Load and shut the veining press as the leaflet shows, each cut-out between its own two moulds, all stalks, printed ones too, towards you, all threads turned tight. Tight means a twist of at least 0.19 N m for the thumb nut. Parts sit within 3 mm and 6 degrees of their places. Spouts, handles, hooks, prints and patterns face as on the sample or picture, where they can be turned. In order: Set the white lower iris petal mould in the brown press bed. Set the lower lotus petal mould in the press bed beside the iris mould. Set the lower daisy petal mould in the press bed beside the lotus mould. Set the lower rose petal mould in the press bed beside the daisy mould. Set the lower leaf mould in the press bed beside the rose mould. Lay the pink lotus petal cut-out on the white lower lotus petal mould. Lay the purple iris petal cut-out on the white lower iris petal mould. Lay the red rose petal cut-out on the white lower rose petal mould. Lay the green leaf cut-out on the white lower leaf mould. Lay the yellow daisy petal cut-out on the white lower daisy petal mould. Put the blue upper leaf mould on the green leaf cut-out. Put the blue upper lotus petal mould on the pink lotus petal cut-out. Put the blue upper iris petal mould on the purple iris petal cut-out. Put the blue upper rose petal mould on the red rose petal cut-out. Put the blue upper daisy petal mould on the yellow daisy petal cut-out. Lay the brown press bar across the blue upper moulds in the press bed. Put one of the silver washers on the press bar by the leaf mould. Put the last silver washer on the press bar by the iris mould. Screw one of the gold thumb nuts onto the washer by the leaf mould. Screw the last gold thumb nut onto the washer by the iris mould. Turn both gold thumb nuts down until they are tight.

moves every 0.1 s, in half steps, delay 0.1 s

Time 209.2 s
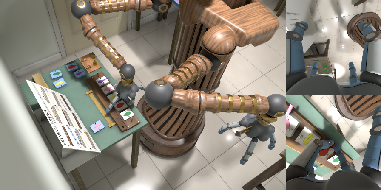C556 R492837461500600500558500419004t500488679i639500663m500512680r360500663e429727534 L625761367500600500405500532195t500610679i610500679m500390679r390500679e524696381

Rt500497500m500502500
Rt500497500m500503500
Rt500496500i503500498m500505500r497500498
Ri505500496r495500496
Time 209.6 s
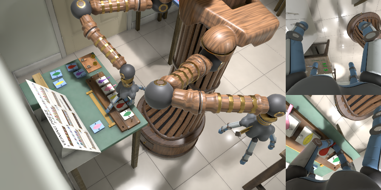C556 R492837461500600500558500419010t500485679i640500663m500514680r360500663e429727534 L625761367500600500405500532195t500610679i610500679m500390679r390500679e524696381

Ri504500496m500503500r496500496
Ri502500498r498500498
R499490504i505500496r496500496
R495472505i503500497r497500497
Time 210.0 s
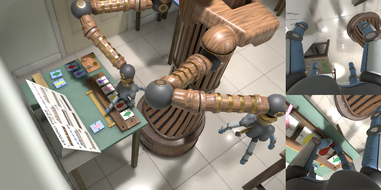C556 R492836461500600500558500419015t500483679i641500662m500518679r359500662e429726534 L625761367500600500405500532195t500610679i610500679m500390679r390500679e524696381

R468464513i504500497r497500497e492472537
R431470528498500500500e484468573
R401478543496500499500r497500497e481472605
R387484555494500499500r497500497e485478621
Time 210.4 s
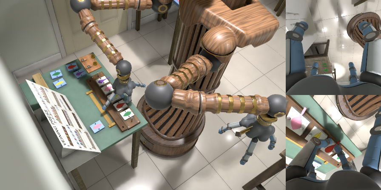C556 R482830465500600499558499419016t500483679i646500658m500518679r360500663e426720549 L626761367500600500405500532195t500610679i610500679m500390679r390500679e524696381

R385490561r497500497e489484624
R385492561496502501500r493500494e498486615
R385492561494502501500e505490610
R385496561494500501500r492500493e509492603
